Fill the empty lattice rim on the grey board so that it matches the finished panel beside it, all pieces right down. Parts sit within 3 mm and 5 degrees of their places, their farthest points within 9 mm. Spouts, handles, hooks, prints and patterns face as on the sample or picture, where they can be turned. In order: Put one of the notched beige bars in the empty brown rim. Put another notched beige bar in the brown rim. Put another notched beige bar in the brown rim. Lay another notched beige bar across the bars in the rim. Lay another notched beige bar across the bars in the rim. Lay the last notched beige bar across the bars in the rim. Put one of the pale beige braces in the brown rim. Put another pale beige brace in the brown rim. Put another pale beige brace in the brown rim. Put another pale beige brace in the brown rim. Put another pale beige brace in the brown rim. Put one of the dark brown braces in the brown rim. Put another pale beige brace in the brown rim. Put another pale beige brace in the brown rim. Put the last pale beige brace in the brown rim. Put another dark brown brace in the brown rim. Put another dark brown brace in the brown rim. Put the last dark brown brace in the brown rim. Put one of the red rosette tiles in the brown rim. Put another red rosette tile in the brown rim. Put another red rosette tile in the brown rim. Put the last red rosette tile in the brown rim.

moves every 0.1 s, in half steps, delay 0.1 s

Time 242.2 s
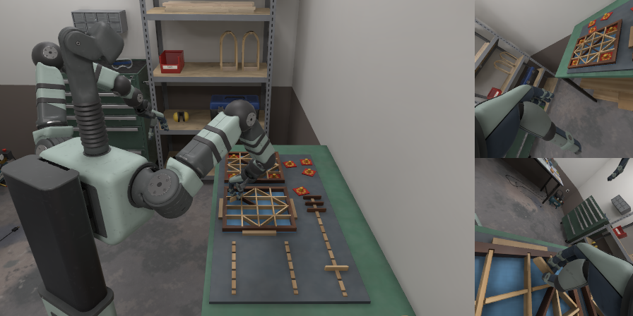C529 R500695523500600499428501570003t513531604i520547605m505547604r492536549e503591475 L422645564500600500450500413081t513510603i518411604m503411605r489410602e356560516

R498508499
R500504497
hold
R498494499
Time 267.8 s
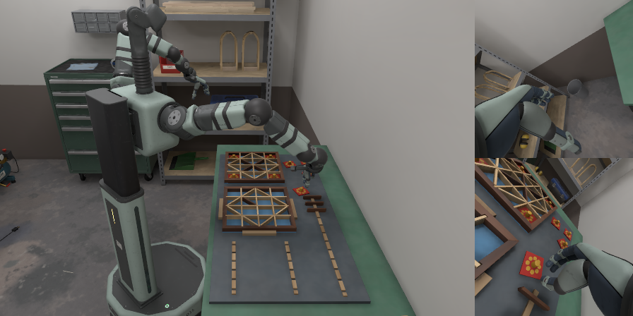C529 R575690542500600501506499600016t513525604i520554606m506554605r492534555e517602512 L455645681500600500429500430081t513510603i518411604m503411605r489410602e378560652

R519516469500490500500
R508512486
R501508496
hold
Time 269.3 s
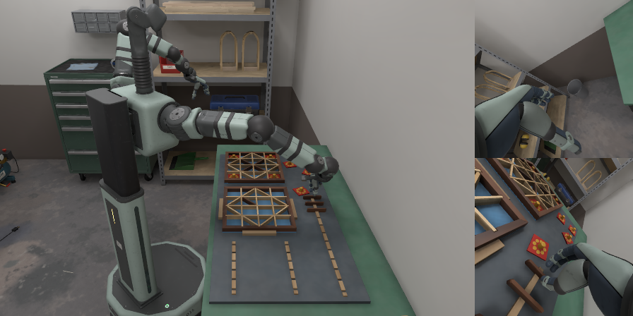C529 R579695537500600501499499600016t513525604i520554606m506554605r492534555e520616510 L455645681500600500429500430081t513510603i518411604m503411605r489410602e378560652

hold
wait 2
R497498500
hold
hold
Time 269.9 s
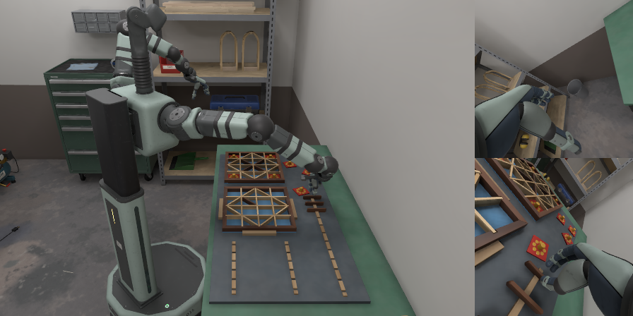C529 R579694537500600501499499600016t513525604i520554606m506554605r492534555e520615510 L455645681500600500429500430081t513510603i518411604m503411605r489410602e378560652

R494506501500500497500
R493516499
R493520499
R496518499t500501500i500498500m500499500
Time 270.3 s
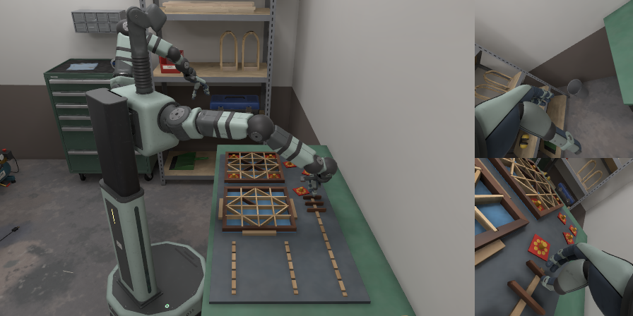C529 R579697537501600501499499600016t513525604i520554606m506554605r492534555e520616510 L455645681500600500429500430081t513510603i518411604m503411605r489410602e378560652

R497512500t500503499i500497499m500498499
R497508500t501507499i500496499m500496499r500500498
Rt500500501i500499500m500499500r500499500
Rt500502500i500498500m500499500r500500499
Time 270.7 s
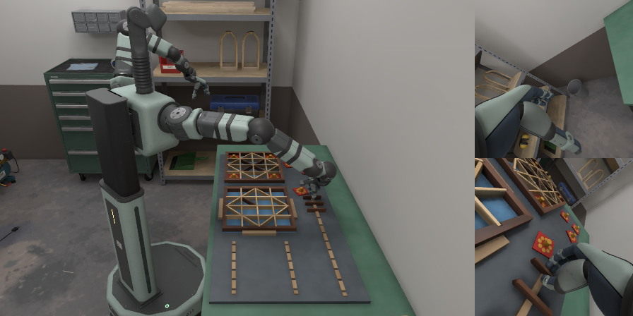C529 R579700537501600501499499600011t513528604i520551605m506552605r492534555e520618510 L455645681500600500429500430081t513510603i518411604m503411605r489410602e378560652

Rt500498501i500500501m500500501r500500501
Rt500502500i500496500m500496500
Rt500503500i500495500
Rt500504500i500494500m500495500
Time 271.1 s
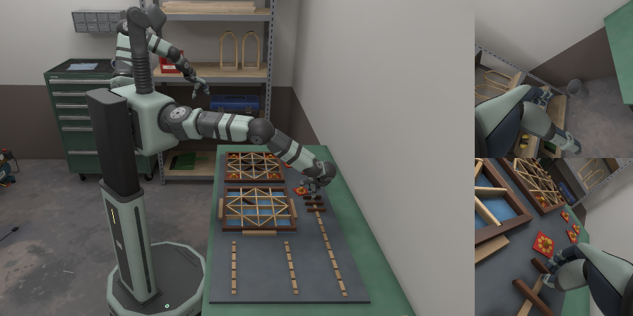C529 R579700537501600501499499600005t513530604i520548606m506548605r492534555e520618510 L455645681500600500429500430081t513510603i518411604m503411605r489410602e378560652

Rt500504500i500494500m500495500
Rt500499500i500499499m500497500
Rt500505498i499497498m500499499
Rt501509497i499496498m499499498r500500498
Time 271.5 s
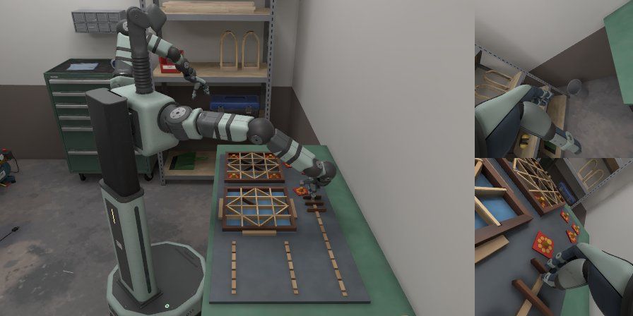C529 R579700537501600501499499600003t513529605i520546606m506546606r492534555e520618510 L455645681500600500429500430081t513510603i518411604m503411605r489410602e378560652

hold
Rm500497499r500500497
hold
R497490500r500500498
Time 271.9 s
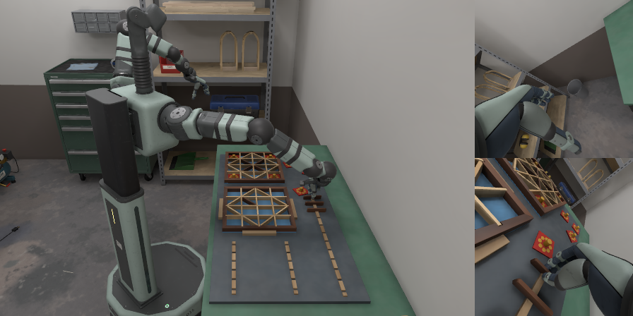C529 R579700537501600501499499600002t513531604i520545606m506546605r492534552e520618510 L455645681500600500429500430081t513510603i518411604m503411605r489410602e378560652

R496480499
R496472502m499497498r500500498
R492468501500498500500
R476460498499490502500
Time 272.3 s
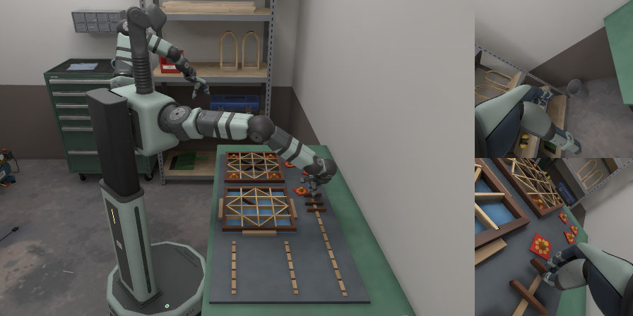C529 R579696537501600501499499600002t513531604i520546606m505546605r492534551e520616510 L455645681500600500429500430081t513510603i518411604m503411605r489410602e378560652

R457456496500482503500r500501498
R436466490500472503500
R421482483499464504500
R415492481501462506500
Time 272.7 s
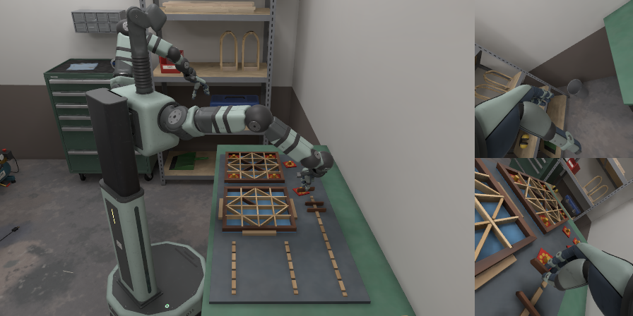C529 R567689534499600500480500598002t513531604i520546606m505546605r492535548e517604509 L454645681500600500429500430081t513510603i518411604m503411605r489410602e378560652

R414498483501462506500e491466505
R416498484499462507500
R418496484499464507500
R417496482499462504500
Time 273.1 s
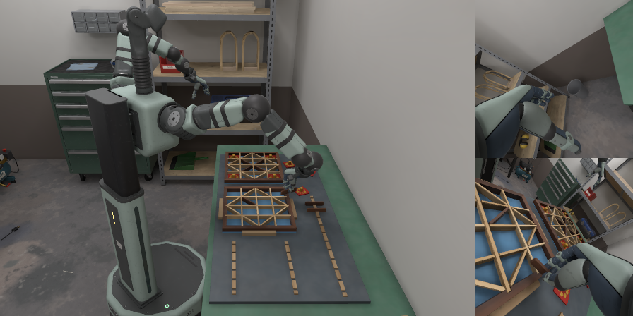C529 R551689531495600499457499590002t513531604i520546606m505546605r492535548e516598511 L455645681500600500429500430081t513510603i518411604m503411605r489410602e378560652

R417498482499462504500
R423502484499466504500
R434506486499472504500 L497500500
R452512490499478504500
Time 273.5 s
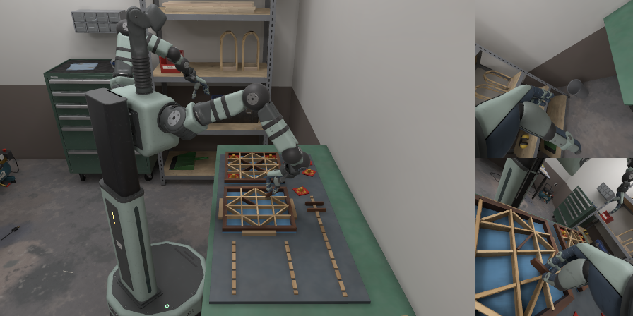C529 R535689527493600497435498576002t513531604i520546606m505546605r492535548e516592520 L455645681500600500429500430081t513510603i518411604m503411605r489410602e378560652

R469514493500486503500
R484512495
R491508498500498500500
R496504499
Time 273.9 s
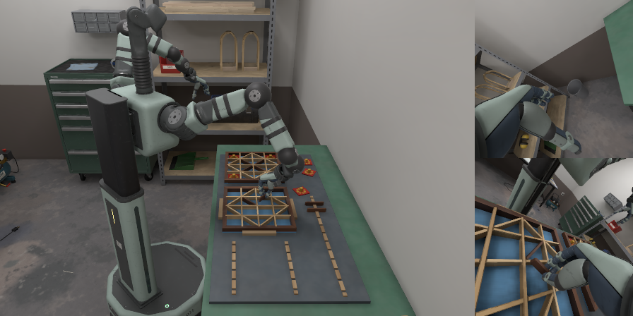C529 R529692525491600496429496570002t513531604i520546606m505546605r492535548e518592525 L455645681500600500429500430081t513510603i518411604m503411605r489410602e378560652

hold
hold
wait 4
R497500500
hold
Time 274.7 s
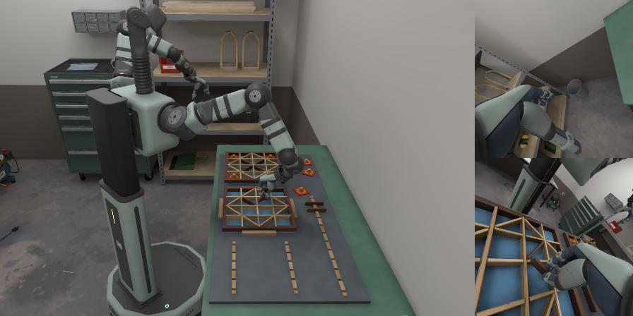C529 R529693525491600496428496570002t513531604i520546606m505546605r492535548e518593526 L455645681500600500429500430081t513510603i518411604m503411605r489410602e378560652

hold
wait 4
R497500498499504502500
R497502498496510502500
R496506499
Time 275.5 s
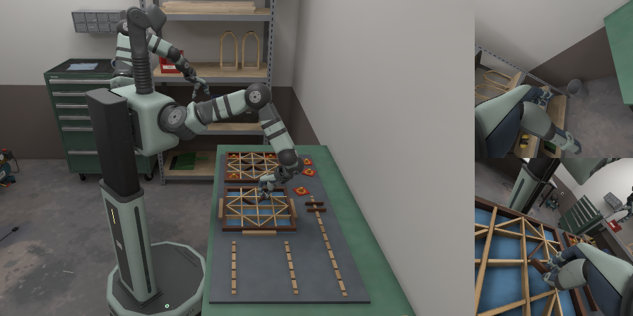C529 R529693525490599496430496571002t513531604i520546606m505546605r492535548e518593525 L455645681500600500429500430081t513510603i518411604m503411605r489410602e378560652

R497508500
R500506503
R502504504501500498500
R499504502506500492500
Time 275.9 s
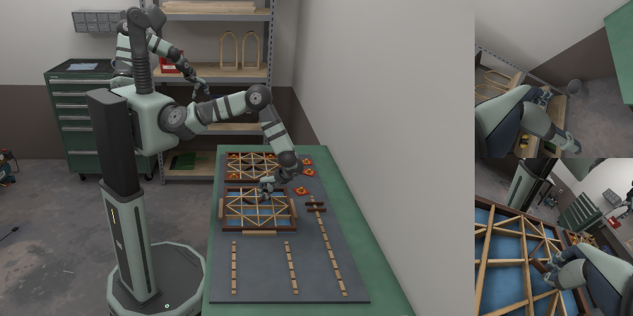C529 R529695525490599495432497573002t513531604i520546606m505546605r492535548e518594525 L455645681500600500429500430081t513510603i518411604m503411605r489410602e378560652

R494504498512500489500
R493506497514500486500
R492510494514500486500
R495508496509500489500
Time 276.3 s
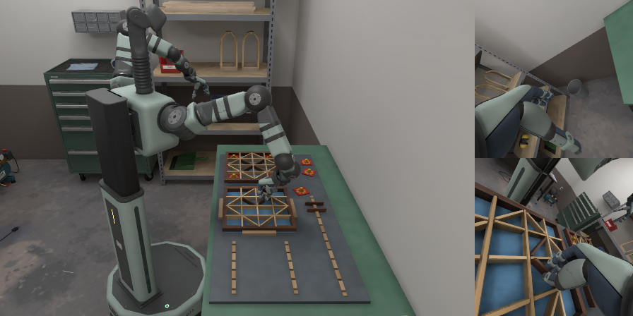C529 R529696525498600503431497573002t513531604i520546606m505546605r492535548e518594523 L455645681500600500429500430081t513510603i518411604m503411605r489410602e378560652

hold
R497500500500500500500i499495498m500498500r500501500
hold
hold
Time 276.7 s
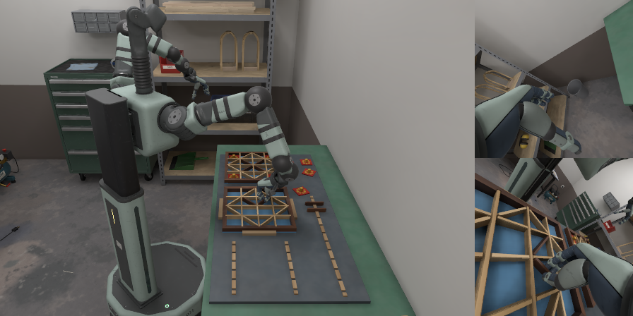C529 R529697525501600506431497573002t513531604i520545606m505546605r492535548e518595522 L455645681500600500429500430081t513510603i518411604m503411605r489410602e378560652

hold
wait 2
R497504500t501512495i498492497m500495497
R497510500498500499500t502519492i497489496m499492496
R497512500497500498500t502521491i497488495m499491495r500500499
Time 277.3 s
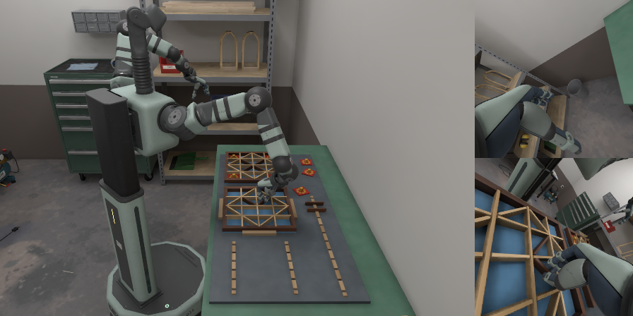C529 R529698525501600506431497573001t513532604i520545605m505546605r492536548e518595522 L455645681500600500429500430081t513510603i518411604m503411605r489410602e378560652

R497512500497500498500
R497510500
R498508499500500497500
R497506498
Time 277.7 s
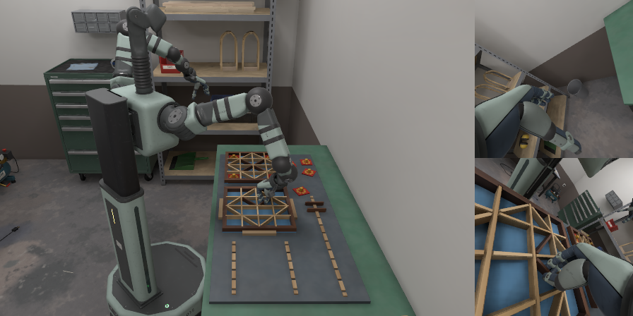C529 R529700525502600504431499572001t512532604i520544605m505545604r492536547e519596523 L455645681500600500429500430081t513510603i518411604m503411605r489410602e378560652

R497506498498500499500
hold
hold
R498504499t502511496i499495498m500496498
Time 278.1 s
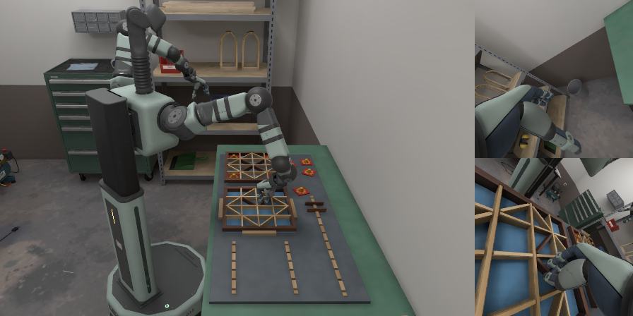C529 R529700525503600504431500572001t512531604i520545606m505546605r492536547e519596523 L454645681500600500429500430081t513510603i518411604m503411605r489410602e378560652

R498502499t499500500i500499500m500499500
Rt500499500i500501500m500501500
R498500499
Rt500499500i500501500m500501500
R497496500m500501500
R497486500t500495500i500505500m500505500
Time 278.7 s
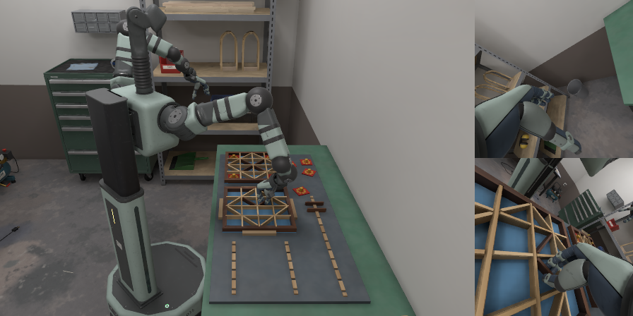C529 R529700525503600504431500573005t512529604i520547606m505548605r492536547e519596523 L455645681500600500429500430081t513510603i518411604m503411605r489410602e378560652

R497474500t501495500i499508499m500506500r500499504
R504462501500504500500i500506499
R517458501500508500500t501500500i500502500m501501500r500499505
R543464501500518500500t500499500i500501500m501501500r500499504
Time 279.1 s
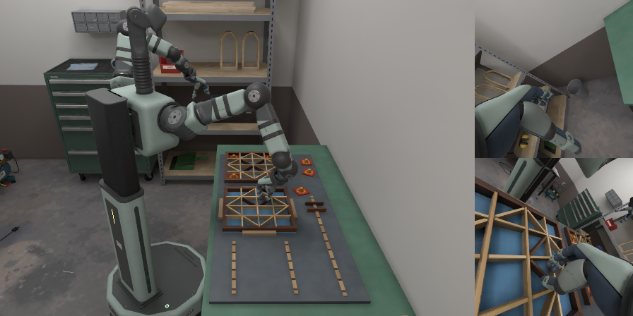C529 R530694525503600504433500574015t512525604i520553605m505553605r492535551e517593524 L455645681500600500429500430081t513510603i518411604m503411605r489410602e378560652

R570476502500530503500r500499504
R583490502500536503500t500499500i500501500
R587496500499538502500
R587498500499540502500
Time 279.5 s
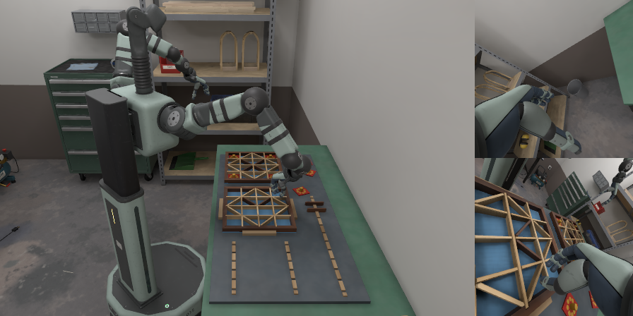C529 R545690525502600503450499587016t512524604i520554605m506554605r492534555e515593514 L455645681500600500429500430081t513510603i518411604m503411605r489410602e378560652

R587498503499540502500
R586500502499538502500
R584500501499538502500
R580504500499536502500
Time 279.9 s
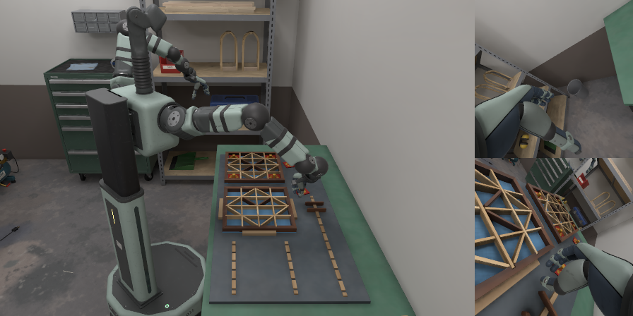C529 R564690526501600501477499597016t512524604i520554605m506554605r492534555e515603506 L455645681500600500429500430081t513510603i518411604m503411605r489410602e378560652

R570510499497530500500
R550514499498522499500
R528514500500514497500
R511512499
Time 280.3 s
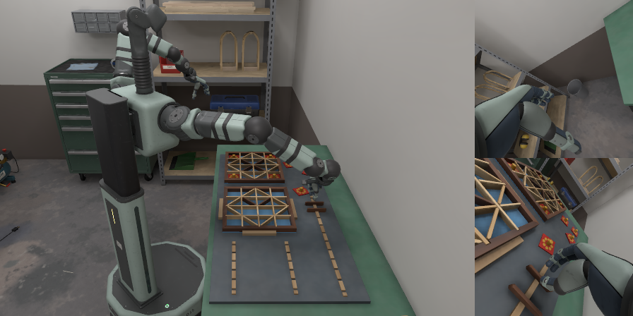C529 R578693526500600500497500600016t512524604i520554605m506554605r492534555e517616505 L455645681500600500429500430081t513510603i518411604m503411605r489410602e378560652

R502508501501502498500
R497504500
hold
hold
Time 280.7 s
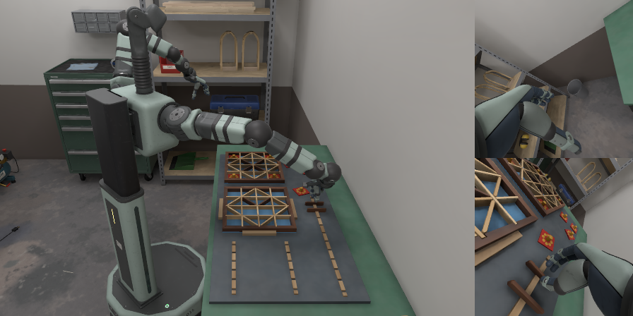C529 R579695526500600501498499600016t512524604i520554605m506554605r492534555e517618505 L455645681500600500429500430081t513510603i518411604m503411605r489410602e378560652

hold
hold
hold
R495496503
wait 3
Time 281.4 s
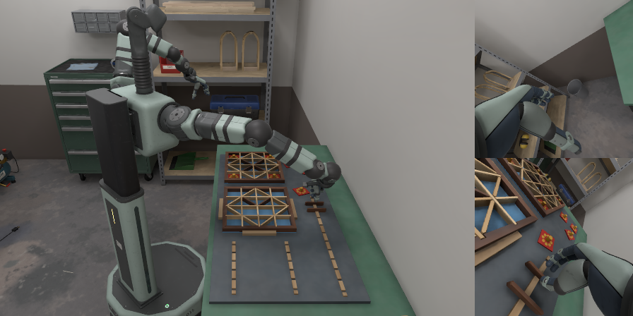C529 R579695527500600501498499600016t512524604i520554605m506554605r492534555e518618505 L455645681500600500429500430081t513510603i518411604m503411605r489410602e378560652

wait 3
R496506499
R496516499498502499500
R497520498
R497516500t500501500i500499500m500499500
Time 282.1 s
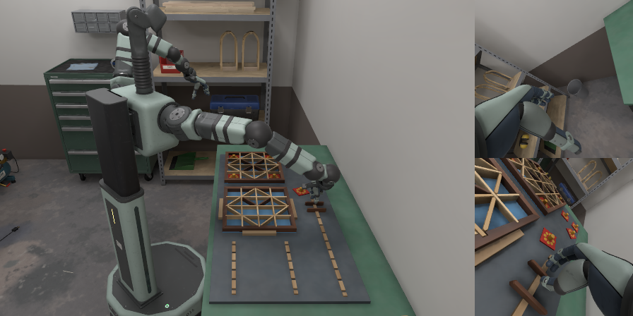C529 R579697526500600501499499600016t512524604i520554605m506554605r492534555e518619505 L455645681500600500429500430081t513510603i518411604m503411605r489410602e378560652

R496512499t500503500
R496506499t501507498i500497499m500497499r500500498
R496502499t500501500i500499500m499500500r499500500
Rt500503500i500498500m500499500r500500499
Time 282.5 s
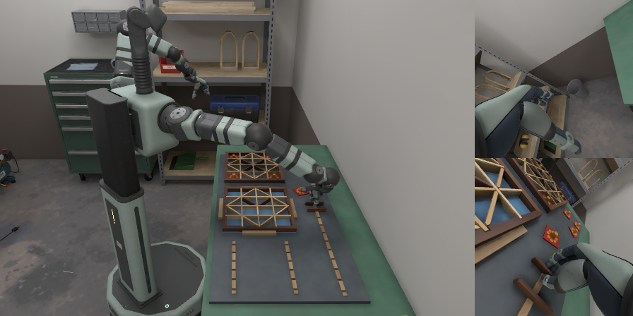C529 R579700526501600501499499600010t513529604i520552605m506552604r492534555e518621505 L455645681500600500429500430081t513510603i518411604m503411605r489410602e378560652

Rt500497501i500500501m500500501r500500501
Rt500501500i500499500m500499500
Rt500506498i499497499m500496499r500501498
Rr500500497
Rt500505499i500498499
Rr500500498
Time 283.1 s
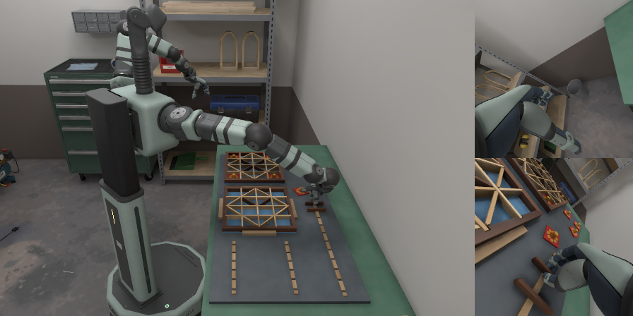C529 R579700526501600501499499600004t513532603i519549605m505549604r492534553e518621505 L455645681500600500429500430081t513510603i518411604m503411605r489410602e378560652

R496488502i500499500r500500498
R496478502i500498500r500500498
R496472502m500498500r500500498
R493470502t500503499r500501498
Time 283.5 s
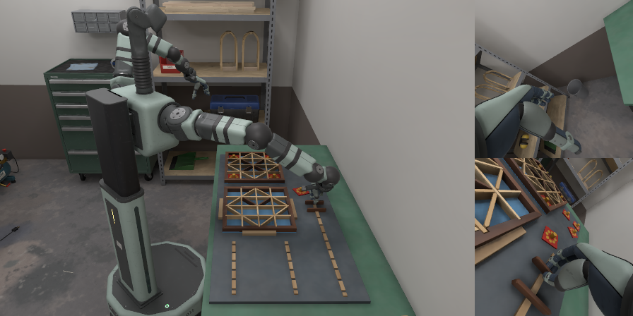C529 R579698526501600501499499600004t513533603i520549605m505549604r492534551e518620505 L455645681500600500429500430081t513510603i518411604m503411605r489410602e378560652

R480466499502506501500
R465462495502512504500i500498499r500501499
R452466490502520504500m500498499r500501499
R436480484503526502500
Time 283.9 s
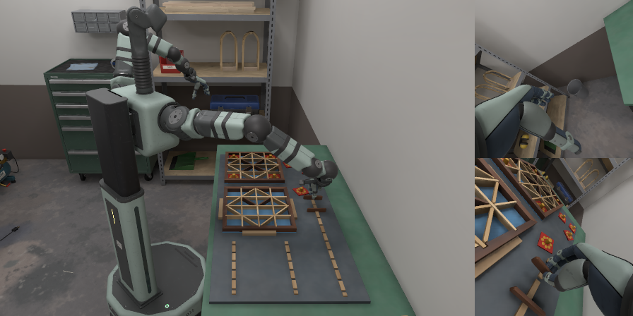C529 R576691526500600501504499600003t513533603i520548605m506549605r492535549e516611503 L455645681500600500429500430081t513510603i518411604m503411605r489410602e378560652

R421490478503532502500t501504499i499498500
R414496473502536504500
R413498471503538505500e483444515
R413498471503538505500m499498499e493456528
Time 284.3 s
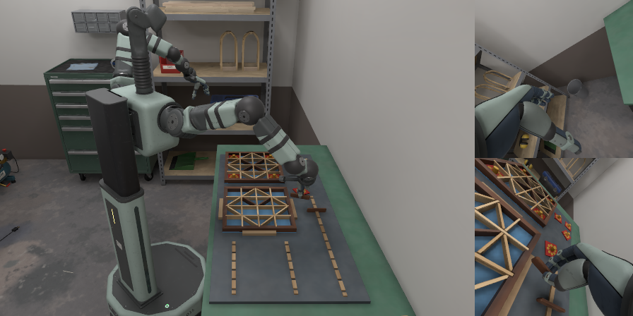C529 R559689520498600504530497595003t513533603i519548605m506548605r492536548e509592503 L454645681500600500429500430081t513510603i518411604m503411605r489410602e378560652

R414498473503538505500e498466532
R416498474503538505500e502478530
R420498475502534504500e504488521
R426504477502530504500e501494506
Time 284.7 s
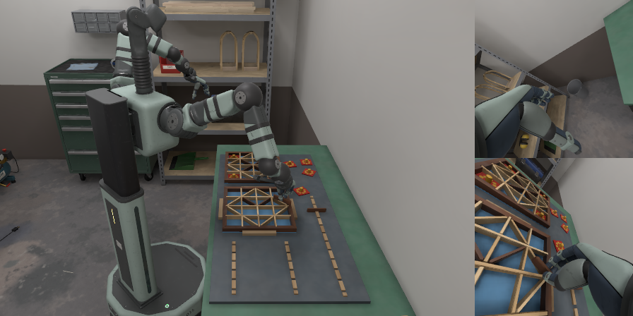C529 R543688515497600507553496585003t513533603i519548605m505548604r492536548e509587508 L455645681500600500429500430081t513510603i518411604m503411605r489410602e378560652

R438508481502526504500
R457512486502518501500
R472514493502510501500
R485512496502504501500
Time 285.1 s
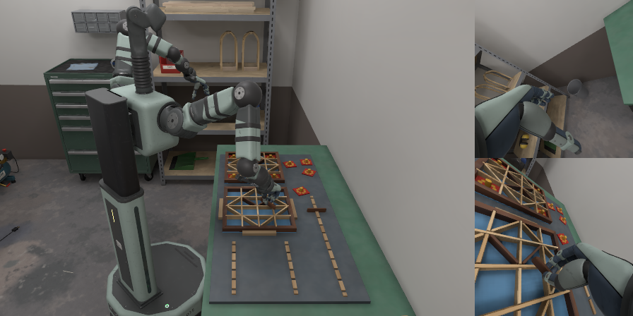C529 R531690511496600509568496573003t513533603i519548605m505548604r492536548e509587508 L455645681500600500429500430081t513510603i518411604m503411605r489410602e378560653

R493508497e507512501
Re508508506
R499500502
hold
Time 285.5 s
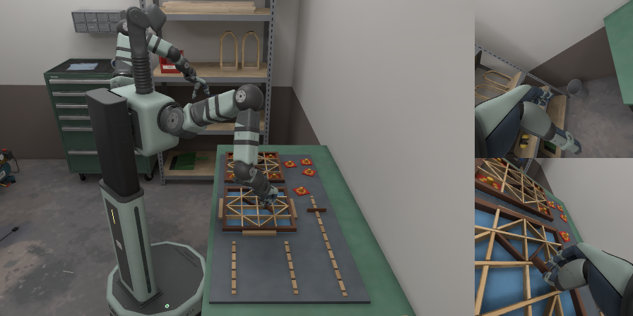C529 R529692511496599510570496572003t513533603i519548605m505548604r492536548e510589507 L455645681500600500429500430081t513510603i518411604m503411605r489410602e378560652

hold
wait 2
R498500499
hold
hold
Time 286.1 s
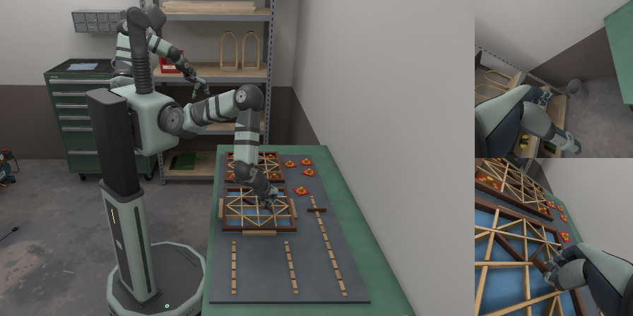C529 R529693511496599510570496572003t513533603i519548605m505548604r492536548e510589507 L455645681500600500429500430081t513510603i518411604m503411605r489410602e378560652

hold
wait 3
R495500496501502496500
R495504493503502490500
R495508493
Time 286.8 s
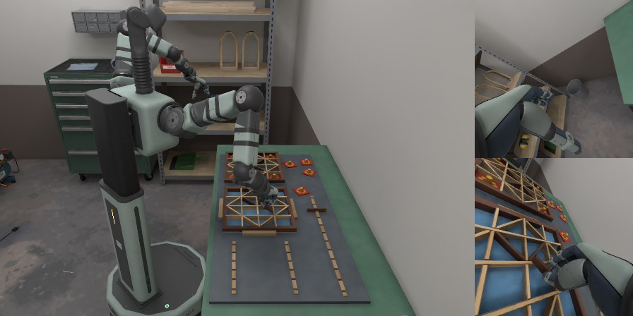C529 R529693510499599511570493571003t513533603i519548605m505548604r492536548e509591505 L455645681500600500429500430081t513510603i518411604m503411605r489410602e378560652

R498510496
R500506497t499504499i500497499
R502502497
R500502500495500493500
